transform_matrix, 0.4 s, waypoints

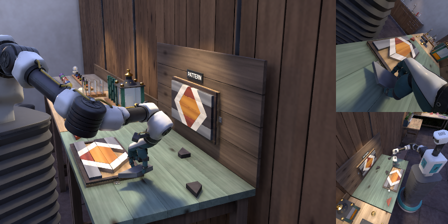R 303 -410 67, -1 3 -100, 9 100 2, 28, tips 15 16 124, 15 74 125, 7 44 66, -10 41 58, -22 40 53. Base. Camera -572 -1229 622, 76 59 -27, 61 -80 -1
matrix: -0.996 0.087 -0.007 0.303 0.087 0.996 0.025 -0.410 0.009 0.025 -1.000 0.067; gripper: 0.028; thumb: 0.015 0.016 0.124; index: 0.015 0.074 0.125; middle: 0.007 0.044 0.066; ring: -0.010 0.041 0.058; little: -0.022 0.040 0.053
base: 0.000 0.000 0.000

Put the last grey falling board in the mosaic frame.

matrix: -0.826 0.564 0.010 0.338 0.564 0.825 0.016 -0.382 0.001 0.019 -1.000 0.066; gripper: 0.014; thumb: 0.016 0.038 0.120; index: 0.018 0.052 0.120; middle: 0.007 0.045 0.063; ring: -0.010 0.042 0.056; little: -0.021 0.041 0.052
